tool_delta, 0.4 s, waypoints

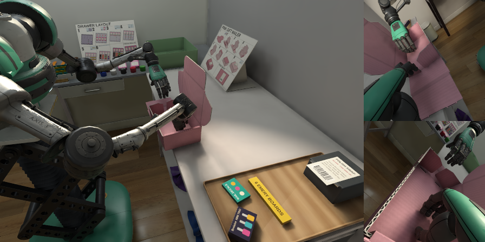R -25 548 683, 13 99 7, -34 -2 94, 28, tips 15 27 123, 21 68 125, 4 71 126, -13 71 121, -27 74 109. L -145 511 961, 2 100 -3, -40 4 92, 96, tips 15 37 107, 21 -130 107, 3 -130 108, -12 -131 104, -31 -124 84. Base. Camera 1346, -2 59 81, 100 3 0

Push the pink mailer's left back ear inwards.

R503496518502501500505t500497501i501501501m500500500r500500500l500500500 L504482538496500496500t501499500i500500500m500500500r500499500l500499498 B500500500
